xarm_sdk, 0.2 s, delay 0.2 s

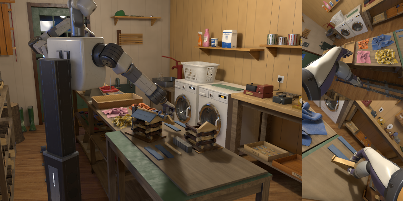R 673 -185 108, 0 0 -100, 95 -32 0, 13, tips 15 32 124, 23 61 126, 6 60 126, -10 40 59, -21 39 54. L 480 379 611, 0 0 -100, -100 0 0, 96, tips 15 12 123, 21 -106 124, 4 -106 125, -13 -107 122, -28 -104 102. Base. Camera -947 -1183 685, 79 56 -23, 58 -82 0
right.set_servo_cartesian([673.3, -184.9, 108.1, 179.8, 0.1, 71.6])
right.set_gripper_position(119)
right.move_thumb(15.3, 32.3, 124.5)
right.move_index(23.2, 61.0, 125.8)
right.move_middle(6.5, 60.4, 125.9)
right.move_ring(-9.7, 39.9, 59.0)
right.move_little(-21.1, 39.1, 53.5)
left.set_servo_cartesian([480.1, 379.1, 611.4, -180.0, -0.1, -90.0])
left.set_gripper_position(850)
left.move_thumb(15.1, 12.0, 123.1)
left.move_index(21.1, -105.6, 124.2)
left.move_middle(4.0, -106.2, 125.3)
left.move_ring(-12.6, -106.9, 121.5)
left.move_little(-28.2, -104.4, 102.2)
base.move(0.0, 0.0, 0.0)

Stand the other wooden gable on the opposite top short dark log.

right.set_servo_cartesian([652.4, -245.5, 131.9, 180.1, 0.0, 89.9])
right.set_gripper_position(5)
right.move_thumb(16.2, 45.0, 120.8)
right.move_index(22.3, 55.4, 124.2)
right.move_middle(5.8, 54.1, 123.3)
right.move_ring(-9.7, 41.6, 56.8)
right.move_little(-21.2, 40.4, 52.0)
left.set_servo_cartesian([480.0, 379.7, 611.2, -180.0, -0.1, -89.9])
base.move(0.1, 0.1, 0.0)
